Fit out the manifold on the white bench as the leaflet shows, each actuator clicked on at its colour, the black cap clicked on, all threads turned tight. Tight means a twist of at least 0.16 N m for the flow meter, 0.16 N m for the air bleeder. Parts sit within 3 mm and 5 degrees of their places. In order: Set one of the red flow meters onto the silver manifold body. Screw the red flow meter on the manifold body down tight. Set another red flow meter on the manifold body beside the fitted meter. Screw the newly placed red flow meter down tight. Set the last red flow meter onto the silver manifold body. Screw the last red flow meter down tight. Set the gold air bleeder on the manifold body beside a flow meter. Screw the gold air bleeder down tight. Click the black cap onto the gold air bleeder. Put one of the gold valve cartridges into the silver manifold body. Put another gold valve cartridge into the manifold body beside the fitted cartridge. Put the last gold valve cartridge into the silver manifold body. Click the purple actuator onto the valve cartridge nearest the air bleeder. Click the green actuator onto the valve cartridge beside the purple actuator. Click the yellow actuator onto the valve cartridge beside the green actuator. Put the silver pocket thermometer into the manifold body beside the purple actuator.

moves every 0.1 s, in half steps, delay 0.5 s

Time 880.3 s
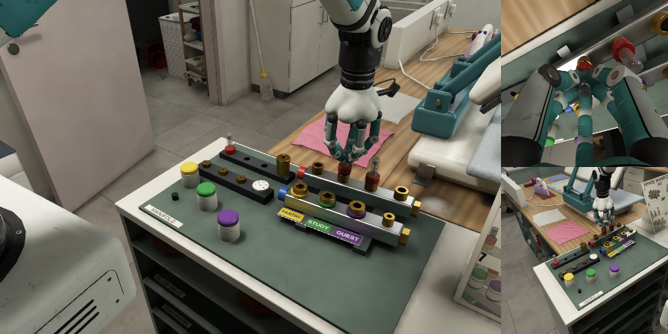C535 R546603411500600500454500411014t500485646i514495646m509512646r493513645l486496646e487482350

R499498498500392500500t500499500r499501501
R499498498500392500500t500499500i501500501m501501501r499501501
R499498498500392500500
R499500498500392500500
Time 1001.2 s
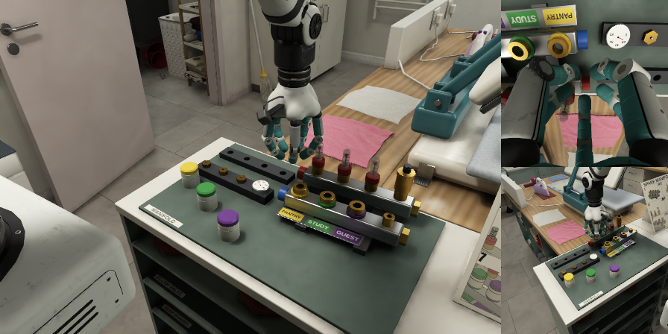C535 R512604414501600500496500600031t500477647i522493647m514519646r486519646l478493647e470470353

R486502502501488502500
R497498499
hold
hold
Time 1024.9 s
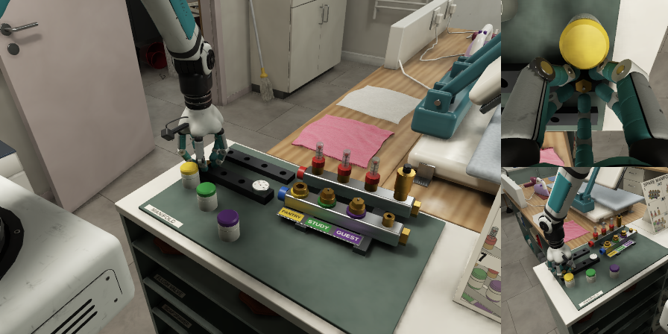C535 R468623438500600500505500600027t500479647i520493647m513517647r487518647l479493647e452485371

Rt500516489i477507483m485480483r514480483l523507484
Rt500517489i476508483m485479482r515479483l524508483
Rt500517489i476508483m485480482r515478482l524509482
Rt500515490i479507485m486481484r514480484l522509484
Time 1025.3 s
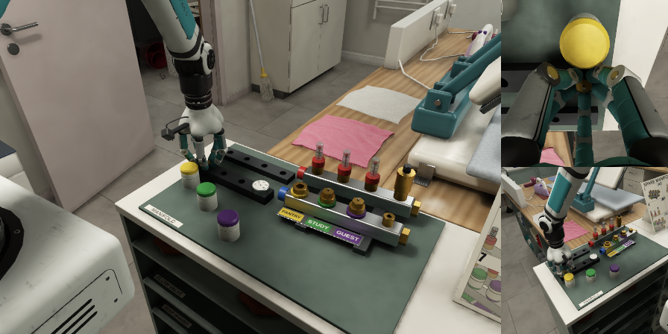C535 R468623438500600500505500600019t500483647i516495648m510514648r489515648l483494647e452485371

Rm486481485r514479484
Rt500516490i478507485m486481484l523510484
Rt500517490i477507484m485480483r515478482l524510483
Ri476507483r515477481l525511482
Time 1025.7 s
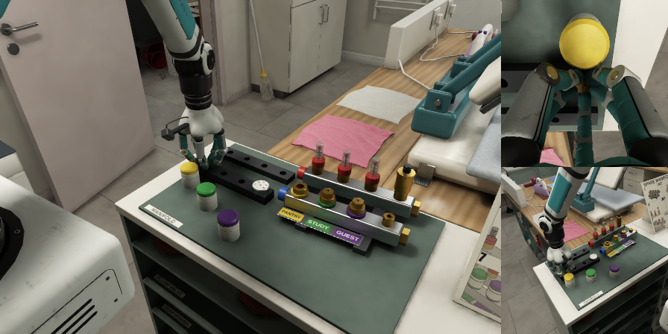C535 R468624438500600500505500600015t500485645i514496645m509512645r491514646l485494646e452485371

Rt500517489
hold
Ri477507484r515477482l524511482
hold
hold
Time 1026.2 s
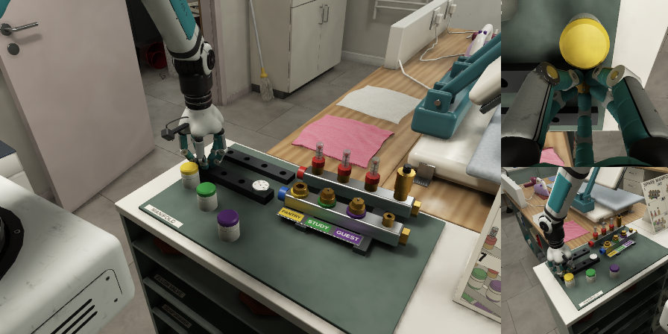C535 R468624438500600500505500600015t500485645i513496645m509512645r491513646l485494645e452485371

R503496495
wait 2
R501498497m484480483l524512482
hold
R501486497
R501464496r514476481
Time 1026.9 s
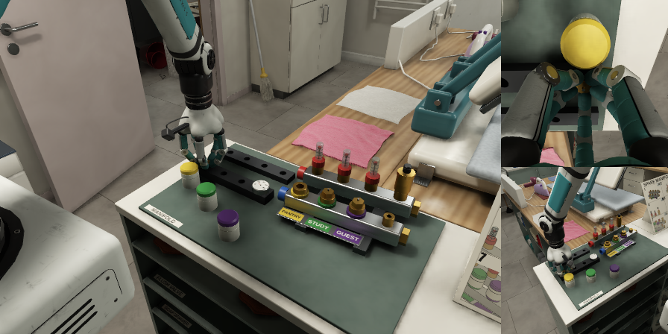C535 R468623438500600500505500600015t500485645i513496645m509512645r491514646l485494645e452484371

R513444488500498500500
R532432475
R555442460500498500500
R575462445500496500500
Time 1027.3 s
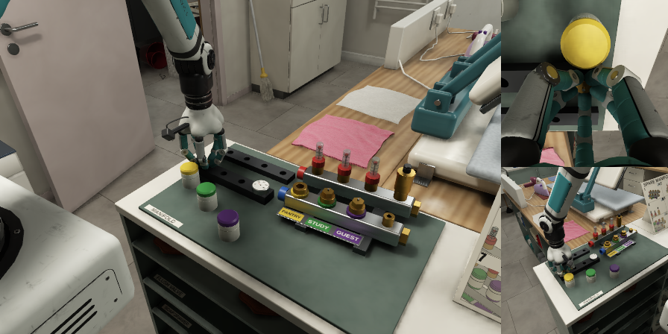C535 R468623438500600500505500600015t500485645i513496645m509512645r491514646l484495645e452484371

R587476437
R591480436500496500500
R591480434t500518488i476507482m483479481r515474479l526513479
R590482432499496498500t500519488i474508481m482477480r516473478l528513478
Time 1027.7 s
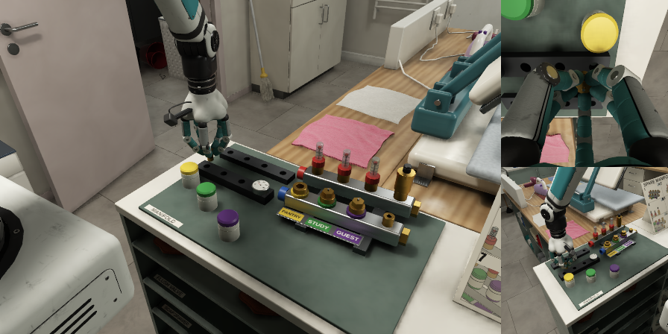C535 R473612434500600500504500600015t500485645i513496645m509512645r490513646l484494645e453477366

R591480434499496498500
R591480434498496501500t500521486i473508479m481476477r517472475l529514475
R587482437498496501500t500522485i471509478m480475476r518470473l531515474
R576484443499496498500
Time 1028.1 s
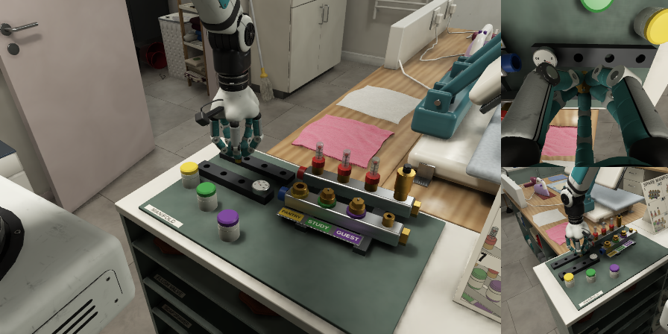C535 R491607422500600501501499600015t500485645i513496645m509512645r490513646l484494645e461470358

R558488457499496498500t500524483i469510474m479473472r520468469l533515470
R533492473i469509475r520468470
R515496487500498500500l533516470
Rt500521486i472508479m481475476r518470473l531515474
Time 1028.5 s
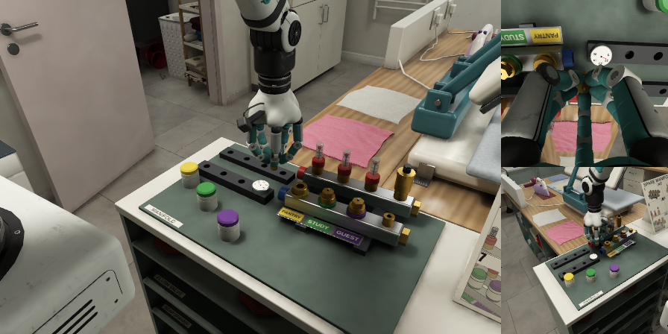C535 R510603408499600500498500600015t500485645i513496645m508512645r490513646l485494645e470467350

Rt500516490i479506486m485481484r514475481l524513481
hold
Rl524514481
Rr514475480
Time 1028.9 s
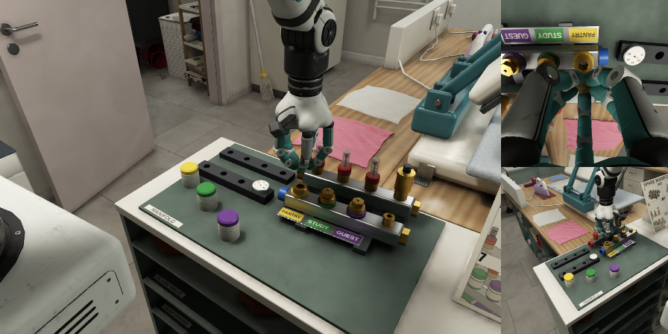C535 R521601400500600500495500600014t500485645i513496645m508512645r490514646l485494645e475466345

R499500498
R499514498
R497528499
R497530497
R497522497
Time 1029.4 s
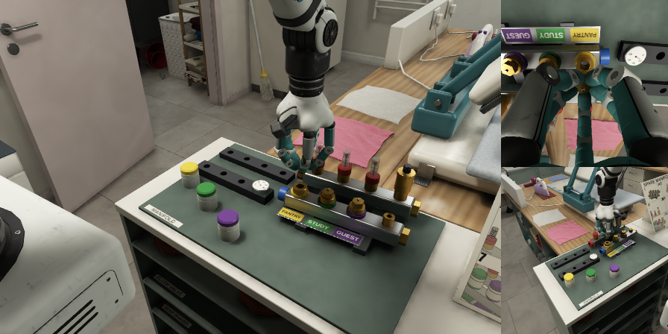C535 R521601400500600500495500600015t500485645i513496645m508512645r490514646l484495645e475466345

R499516496
R499510498
R499504498
Ri479505486r514474479l525514480
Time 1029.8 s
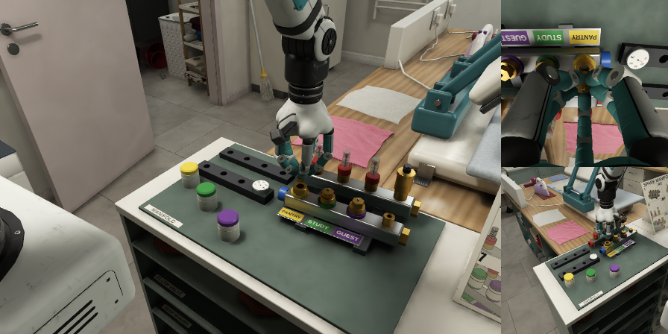C535 R521606400500600500495500600015t500485645i513496645m508512645r490514646l484495645e476468346

hold
hold
R499506498
R499514498i479506486m484480483r515473478l526515479
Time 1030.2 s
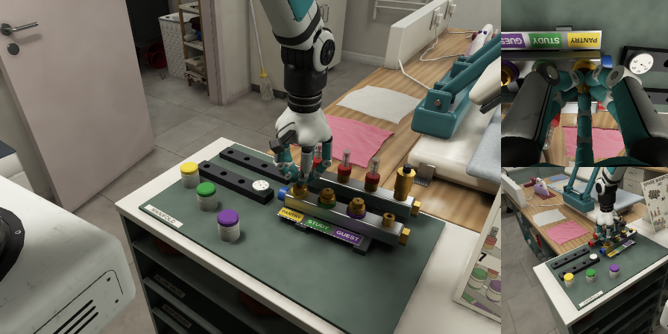C535 R521609400500600500495500600015t500485645i513496645m508512645r490514646l484495645e477470348

R499516498
R499514498t500513492i483505489m487484487r512478484l521511484
Rt500505498i494502497m495494497r504492496l508504496
Rt500499500i500499500m500501500r499500500l499500500
hold
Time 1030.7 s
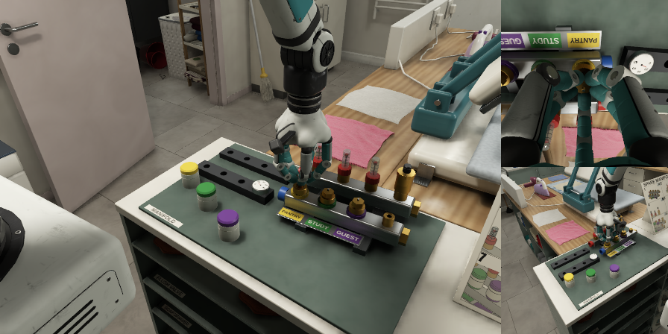C535 R520610400500600500495500600015t500485645i513496645m508512645r490513646l484495645e478470348

Rt500499499i500500499m500501499r500500499
Ri501500499m500500499r500500499l500500499
Rt500498500i503499500m502502500r499502500l498500500
Rt500497500i503499500m502503500r498503500l497500500
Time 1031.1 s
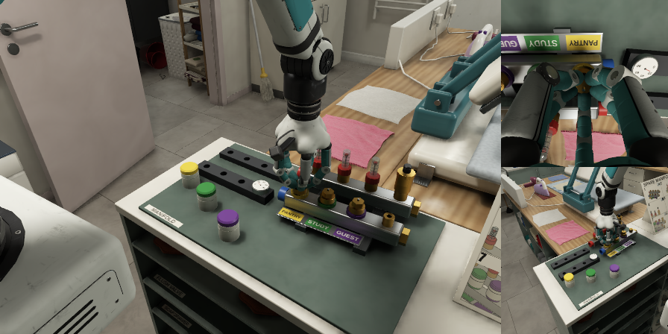C535 R520612400500600500495500600016t500484645i514495646m509512646r490514646l484494646e478472349

Rl497500500
Rt500499500i502499500m502502500r499501500
Rt500499501i503499501m502502501
Rt500498501i503499501m502502501r500501501l499500501
Ri503499501
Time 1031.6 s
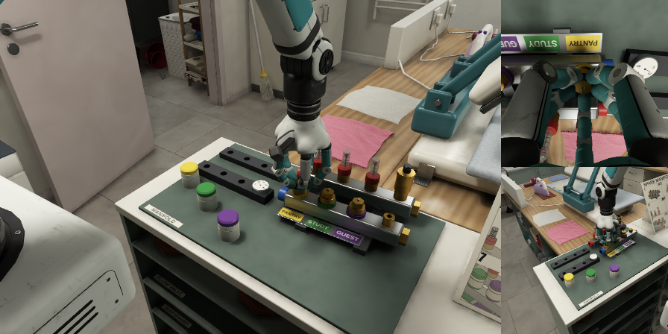C535 R520613400500600500495500600023t500481645i517494645m511515646r488516646l481493646e479472349

Rt500498501
R501496497
R499478498
R496456495t500498500i502500500m501502500r499501500l499499500
R475446487t500495500i505499500m503504500r497504500l495498500
R450452474500502500500t500492500i508498500m505507500r495507500l492497500
R426476464500504500500t500490500i510497500m506509500r493508500l490497500
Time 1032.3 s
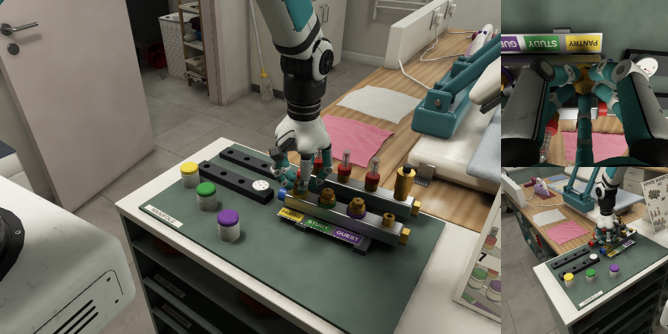C535 R520613400500600500495500600029t500478646i521493646m513518647r487519647l478493647e479472349

R411500456500506500500t500492500i508497500m505507500r495507500l492497500
R404514454r497504500
R406516454498504501500
R415514455499506503500l499500500
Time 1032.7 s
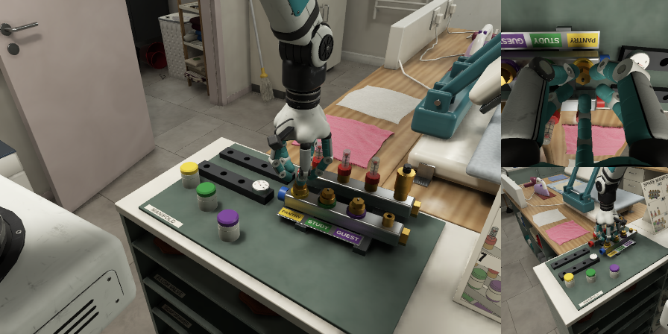C535 R519605399500600500495500600033t500475647i523493646m514519646r486520647l477493647e475467346

R428510464
R452506475500504500500
R477502486
R491500492
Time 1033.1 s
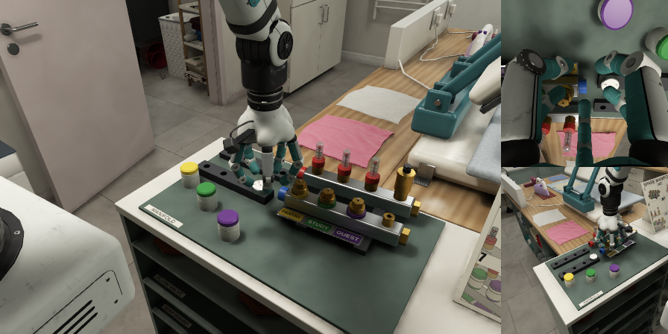C535 R498604390501600500499500600053t500465647i532489646m520528646r480528647l467489647e464457341

R499498496501500502500
hold
hold
R501522497
